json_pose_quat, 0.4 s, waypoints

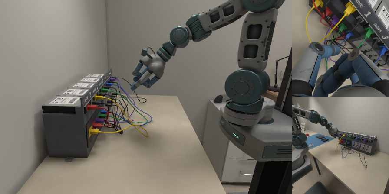R 555 -72 229, 66 -6 -75, -9 -100 0, 8, tips 0 -14 157, -23 0 95, 0 14 158, 16 0 125. Base. Camera 574 665 434, -9 -94 -33, -100 8 3
{"arm": {"position": [0.555, -0.072, 0.229], "rotation": [0.014, 0.935, -0.041, 0.352], "gripper": 0.008, "thumb": [0.000, -0.014, 0.157], "index": [-0.023, 0.000, 0.095], "middle": [0.000, 0.014, 0.158], "ring": [0.016, 0.000, 0.125]}, "base": [0.000, 0.000, 0.000]}

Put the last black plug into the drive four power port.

{"arm": {"position": [0.551, 0.048, 0.220], "rotation": [0.015, 0.935, -0.045, 0.351], "index": [-0.024, 0.000, 0.097], "middle": [0.000, 0.013, 0.157], "ring": [0.018, 0.000, 0.122]}}
